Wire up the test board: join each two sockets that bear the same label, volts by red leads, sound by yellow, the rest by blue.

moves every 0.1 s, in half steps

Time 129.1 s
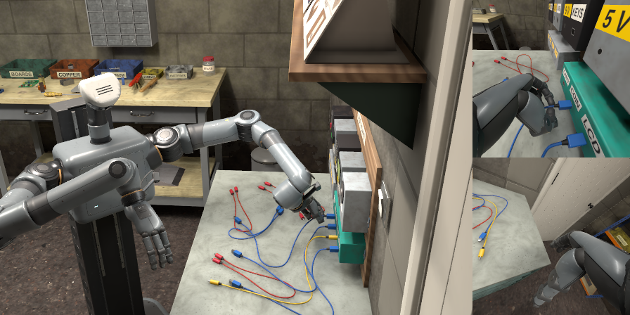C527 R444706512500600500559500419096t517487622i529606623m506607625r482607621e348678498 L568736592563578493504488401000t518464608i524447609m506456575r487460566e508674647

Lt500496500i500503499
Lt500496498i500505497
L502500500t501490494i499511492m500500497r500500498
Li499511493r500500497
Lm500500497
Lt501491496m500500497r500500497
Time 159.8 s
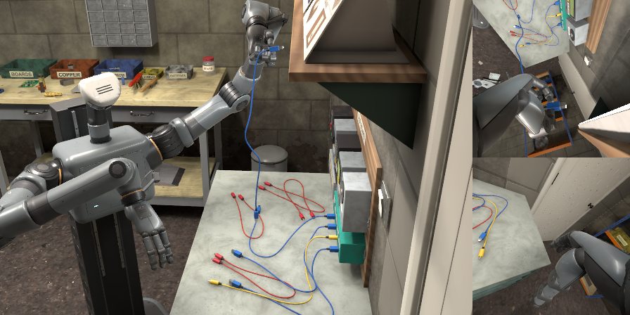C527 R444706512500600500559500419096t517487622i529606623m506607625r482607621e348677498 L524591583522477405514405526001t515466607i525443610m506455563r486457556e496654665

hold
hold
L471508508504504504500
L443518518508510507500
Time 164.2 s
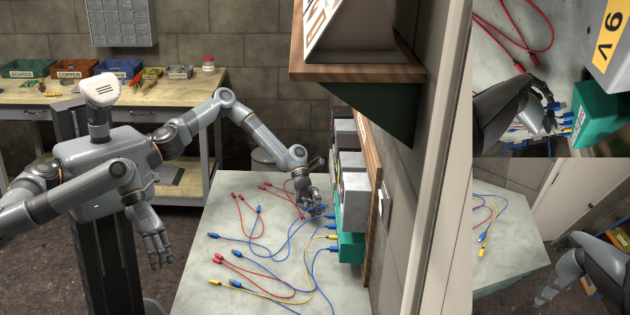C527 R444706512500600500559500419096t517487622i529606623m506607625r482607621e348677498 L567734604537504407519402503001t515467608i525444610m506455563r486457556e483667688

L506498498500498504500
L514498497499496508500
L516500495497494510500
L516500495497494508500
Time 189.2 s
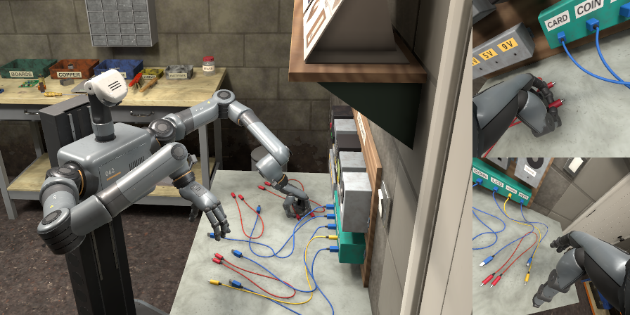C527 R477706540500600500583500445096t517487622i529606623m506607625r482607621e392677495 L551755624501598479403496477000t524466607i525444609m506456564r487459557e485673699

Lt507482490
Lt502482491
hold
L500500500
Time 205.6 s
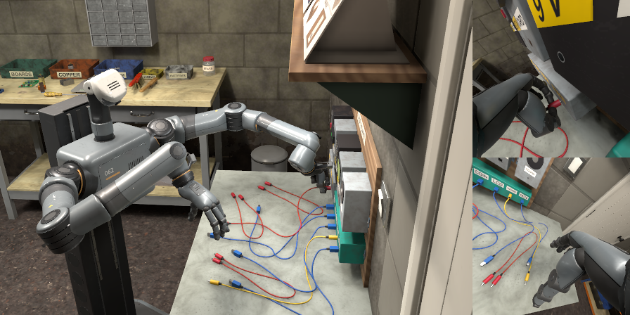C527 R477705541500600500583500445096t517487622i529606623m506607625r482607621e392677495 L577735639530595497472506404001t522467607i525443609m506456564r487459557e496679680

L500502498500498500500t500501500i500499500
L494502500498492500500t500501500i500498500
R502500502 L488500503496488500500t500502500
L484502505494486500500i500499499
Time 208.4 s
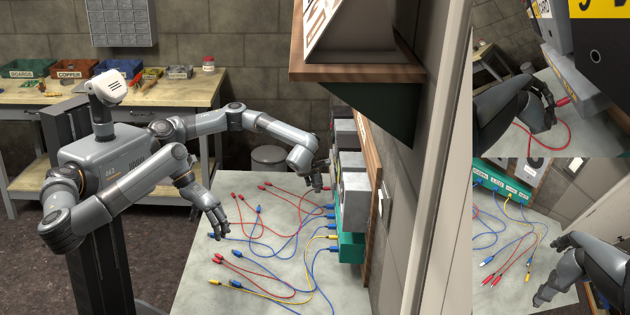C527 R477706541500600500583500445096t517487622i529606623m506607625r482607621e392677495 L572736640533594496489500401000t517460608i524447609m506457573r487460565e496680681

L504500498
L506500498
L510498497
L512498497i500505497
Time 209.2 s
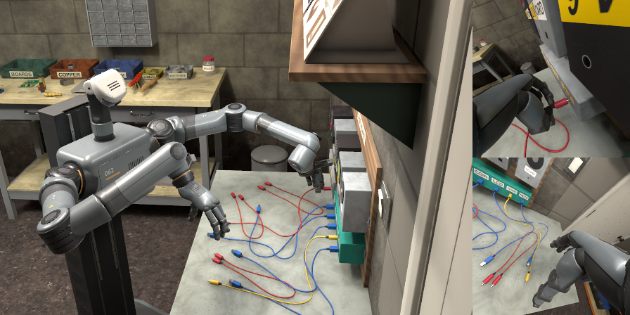C527 R477705541500600500583500445096t517487622i529606623m506607625r482607621e392677495 L574736640532595497490500401000t514460607i524447609m506456571r487459563e497680680

R504502496 L517498493t504492496i499508495
R504502496 Li499509495m500500499r500500499
L515498491
Lt505491495i499510494m500500499r500500499
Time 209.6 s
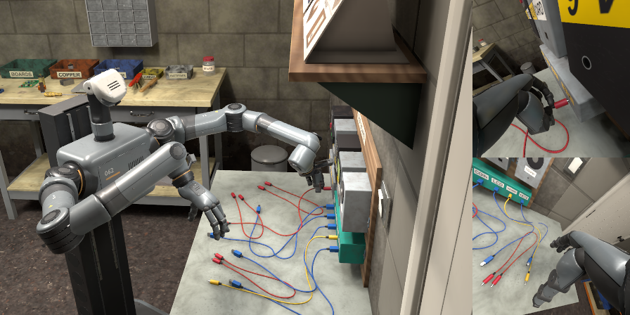C527 R476705541500600500583500445096t517487622i529606623m506607625r482607621e392677495 L574736640532595497490500401000t514459607i524447609m506456570r487459562e497680680

hold
L515498489t505490495m500500499r500500499
L517496487i499511493m500500499
L519494485t505489494
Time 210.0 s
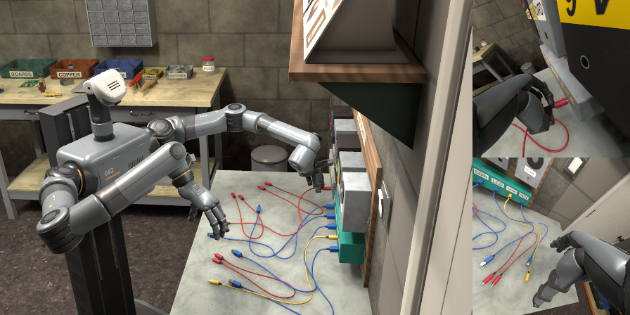C527 R476705541500600500583500445096t517487622i529606623m506607625r482607621e392677495 L574736640532595497490500400000t514459607i524447609m506456569r487459561e497680679

L519494483i499512492m500499499r500499499
L521496484t505488494i499513492m500499499
R506504498 Lt505488493m500500499
Li499514491m500500499r500500499
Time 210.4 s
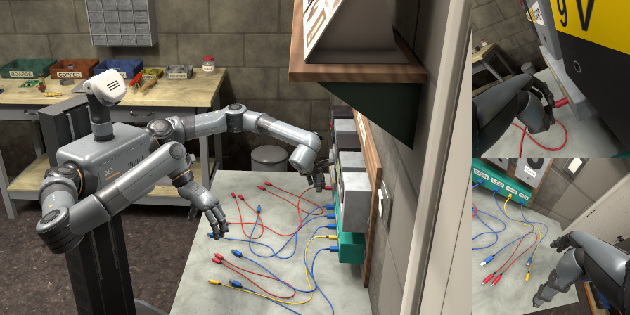C527 R476705541500600500583500445096t517487622i529606623m506607625r482607621e392677495 L574735639532595497490500400000t514458607i524447610m506456567r487458560e497680678

Lt505487493i499515490
L517500489m500500499r500500499
Lt506486492i499516489m500500499
Lm500500499r500500499
Lt506485491i499517488m500500499
L515502489t505487492i499515489
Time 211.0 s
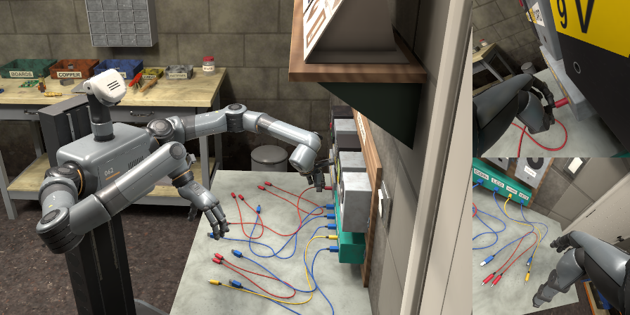C527 R476705541500600500583500445096t517487622i529606623m506607625r482607621e392677495 L574735639532595497490500400000t514458606i524447610m506456566r487458559e497680678

L511500493500502500500t504497497i500505494m500500503r500501503
L506500494t503510500i501493498m500500506r500501505
L502500498t501516502i501487499m500500506r500501506
L500498500500500500500t501517504i501487501m500500506r500501505
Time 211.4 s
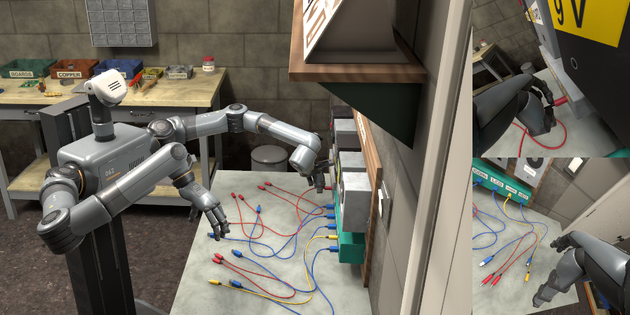C527 R477706540500600500583500444096t517487622i529606623m506607625r482607621e392677495 L574735638532595497490500401001t516466606i525441607m506456571r487459563e497680679

L500498504t501510502i501489502r500500504
R502500502 L498500504t501503500i500497501r500500502
L498500506i500501500
R500498502
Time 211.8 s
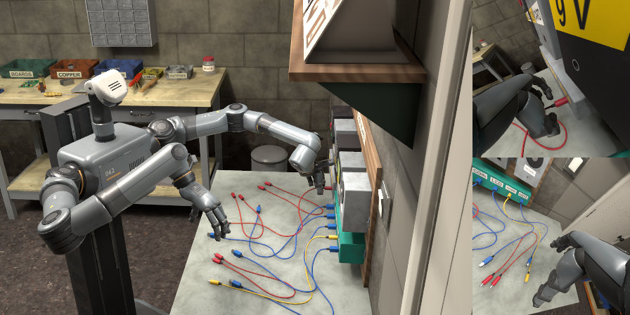C527 R477706540500600500583500444096t517487622i529606623m506607625r482607621e392677495 L574735639532595497490501400014t517475608i526432609m506456575r487460567e497680679

hold
L500498498i500501500
L492488497t500499500
R498500498 L474466500t501496499i500504499m500500499r500500499
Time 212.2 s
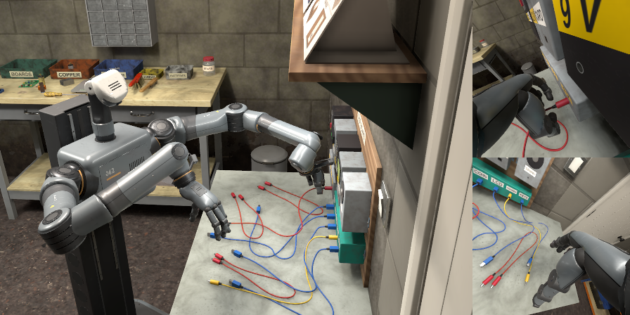C527 R477706541500600500583500444096t517487622i529606623m506607625r482607621e392677495 L573734639532595497490501400013t517475608i526433609m506456575r487460567e497679680

L451448510490498501500t500499500i500502500m500500501r500500501
L426438527470492504500t501498499i500502499m500501500r500500499
L411444544456480505500t501494498i500506498m500500498r500500498
L406460549450462502500t500501500i500501500m500499500r500501500
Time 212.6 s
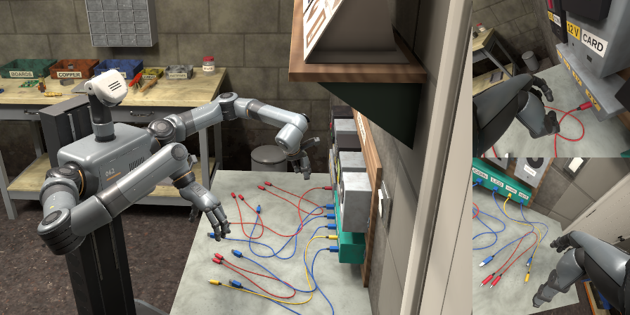C527 R477706540500600500583500445096t517487622i529606623m506607625r482607621e392677495 L559722644532593482497481402008t518471607i525437608m506456574r487460566e487672695

L409482543454446499500t500498499i500503499m500500499r500500499
L411496532466434498500t499502501i500497501m500500501r500500501
L416506520480428501500
L423514512492424503500m500500501
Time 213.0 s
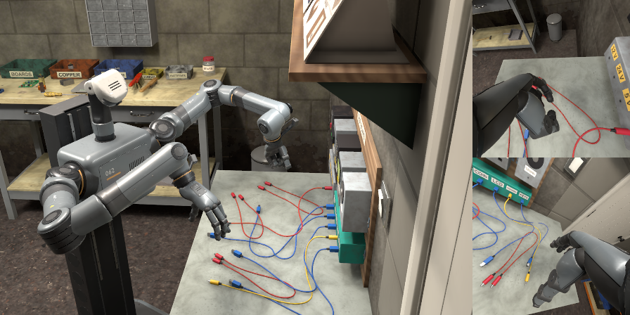C527 R477706541500600500583500445096t517487622i529606623m506607625r482607621e392677495 L540720651545586475539457419008t517471607i525437608m506456574r487460566e473664707

L427522509499424508500r500500501
L431528505503424512500
L436528503503424514500
L440530500505426516500
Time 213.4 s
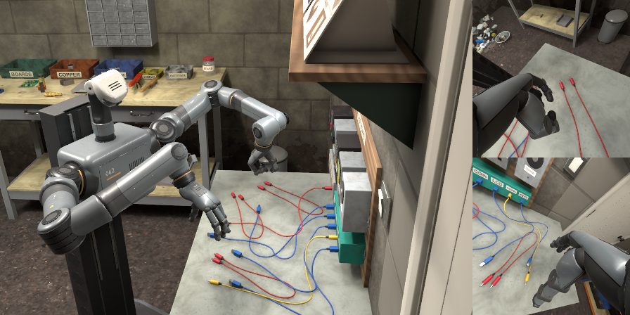C527 R477706540500600500583500445096t517487622i529606623m506607625r482607621e392677495 L527725653547588499575460447009t517471607i526436608m506456575r487460567e474666707

L444532498503426520500
L448534498500426522500
L450536498498428524500
L452536499496428526500
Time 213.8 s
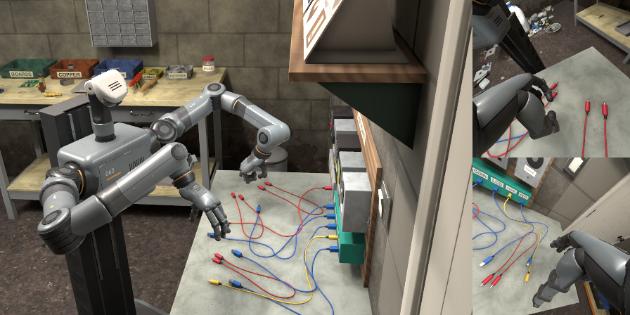C527 R477706540500600500583500445096t517487622i529606623m506607625r482607621e392677495 L513733654524594523597475502009t517471607i526436608m506456575r487460567e476668706

L456536501492428525500
L456538501488430525500
L464546499489442519500
L480558501491466511500
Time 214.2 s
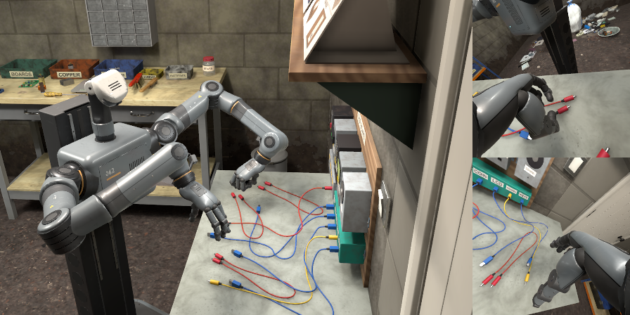C527 R477706541500600500583500445096t517487622i529606623m506607625r482607621e392677495 L503742654495598521586494550009t517471607i526436608m506456575r487460567e472667709

L494552502496488504500
L498528500
hold
L498500500
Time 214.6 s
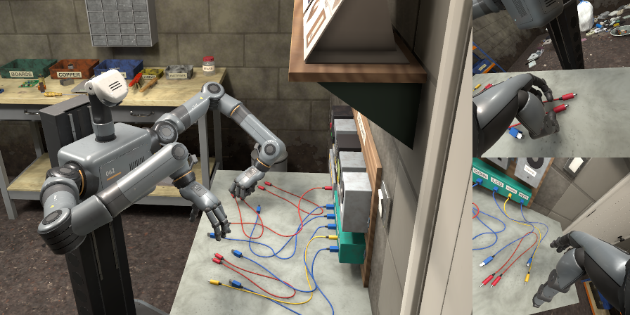C527 R477706540500600500583500445096t517487622i529606623m506607625r482607621e392677495 L502749654492598519584496555009t517471607i526436608m506456575r487460567e472668709

hold
L500502500500498500500
L500506502500496500500
L498508502500496500500
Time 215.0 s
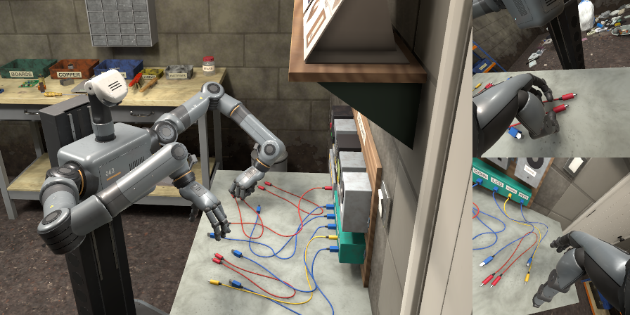C527 R477706540500600500583500445096t517487622i529606623m506607625r482607621e392677495 L502750654492598519583496556009t517471607i526436608m506456575r487460567e472668709

L496510502500496500500
L496510502500496500500
L498510504500496500500
L500510502
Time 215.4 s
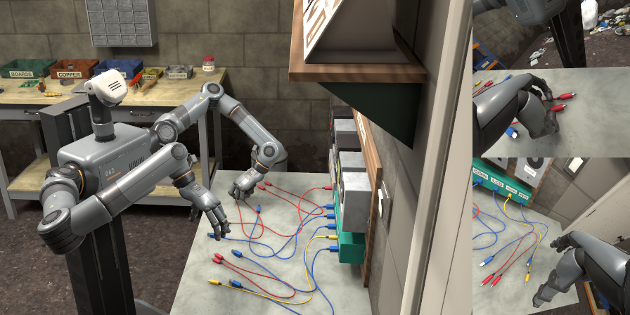C527 R477706540500600500583500445096t517487622i529606623m506607625r482607621e392677495 L501752654491598519581496558009t517471607i526436608m506456575r487460567e472668710

L500510500
L500510500
L500510500
L500508500
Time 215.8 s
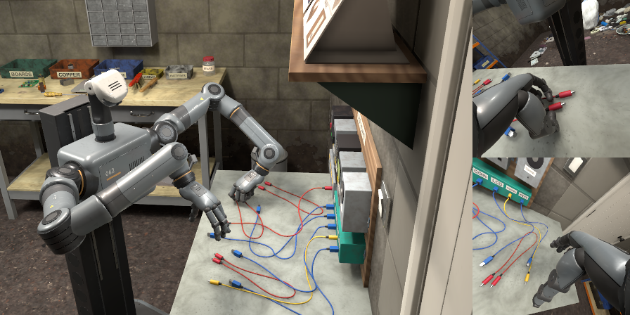C527 R477706540500600500583500445096t517487622i529606623m506607625r482607621e392677495 L501754654491598519581496559009t517471607i526436608m506456575r487460567e473669710

L500508500
L498510500
L498510500
L500500500
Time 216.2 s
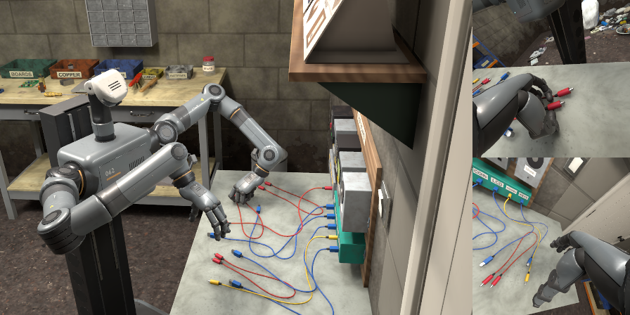C527 R477706540500600500583500445096t517487622i529606623m506607625r482607621e392677495 L501756654491598519581496559008t517471607i525436608m506456575r487460567e473670709

Li500499501
hold
Li500499501
hold
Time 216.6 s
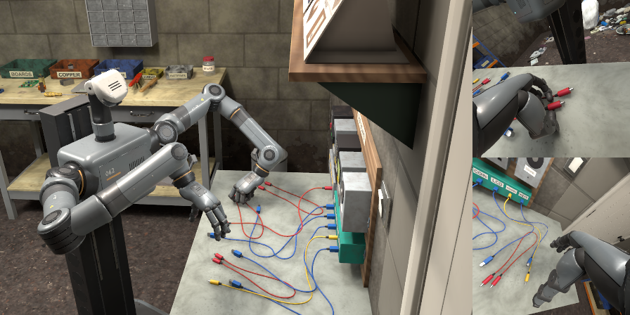C527 R477706540500600500583500445096t517487622i529606623m506607625r482607621e392677495 L501755654491598519581496559009t517472607i526436609m506456575r487460567e473670709

hold
hold
hold
hold
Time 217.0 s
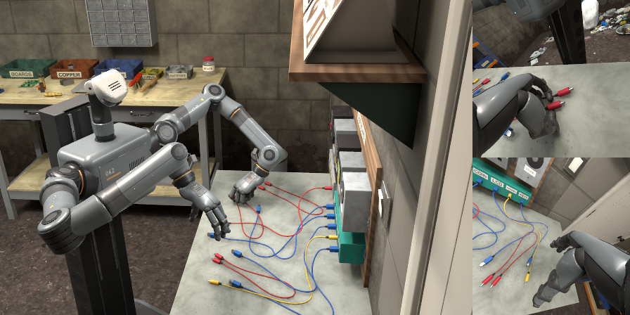C527 R477706540500600500583500445096t517487622i529606623m506607625r482607621e392677495 L501755654491598519581496559009t517472607i526436609m506456575r487460567e473670709

Lt500498500i500502501
Lt500495500i499505500
hold
Li499505500
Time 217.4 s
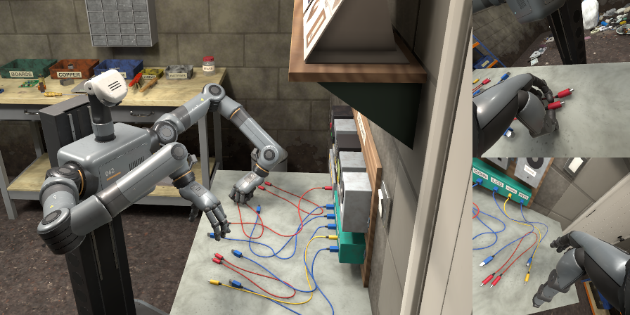C527 R477706540500600500583500445096t517487622i529606623m506607625r482607621e392677495 L501755654491598519581496559003t517468607i525440609m506456575r487460567e473670709

Lt500498500i499505500
Lt501501499i500502499
Lt501491496i499510495m500500498r500500498
Lt503483491i499516489m500500497r500500497
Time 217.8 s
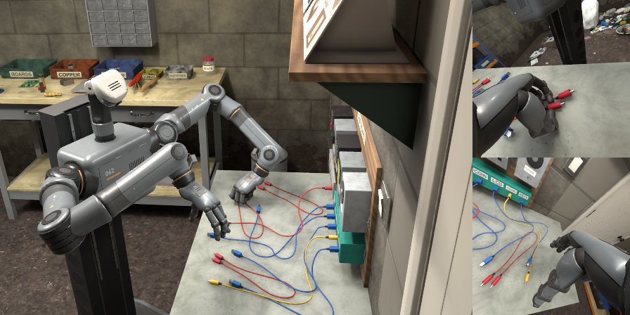C527 R477706540500600500583500445096t517487622i529606623m506607625r482607621e392677495 L501755654491598519581496559001t517467607i525443608m506456574r487460566e473670709

Lt503480490i499518488m500500497r500500497
Lm500500497r500500497
Lm500500497r500500497
Li499517489m500500497r500500497
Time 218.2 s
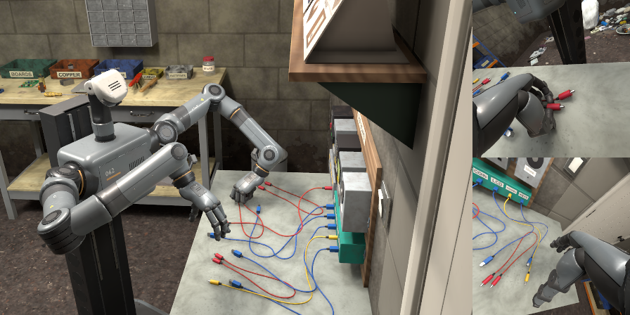C527 R477706540500600500583500445096t517487622i529606623m506607625r482607621e392677495 L501755654491598519581496559000t514464606i525444608m506456570r487460562e473670709

Lm500500497r500500497
hold
Lt506482491i498518488m500500497r500499497
hold
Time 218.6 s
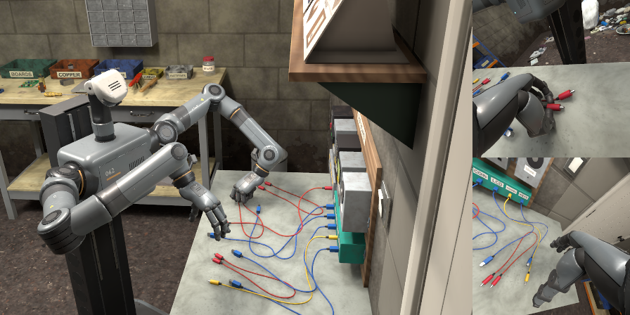C527 R477706540500600500583500445096t517487622i529606623m506607625r482607621e392677495 L501755654491598519581496559000t514464606i525445608m506456567r487460559e473670709

L500500502m500500497
Lm500499498r500499499
hold
hold
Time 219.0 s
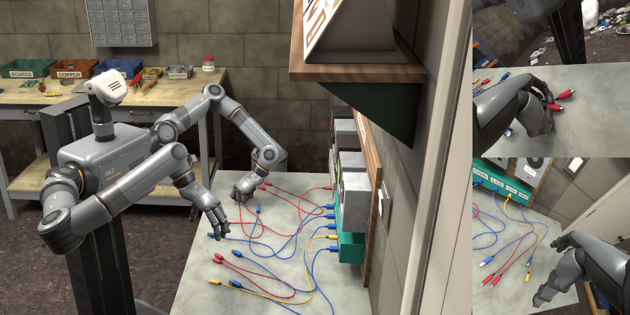C527 R477706540500600500583500445096t517487622i529606623m506607625r482607621e392677495 L501755655491598519581496559000t513464606i525445608m506455564r487458557e473670709

hold
hold
L500502500
hold
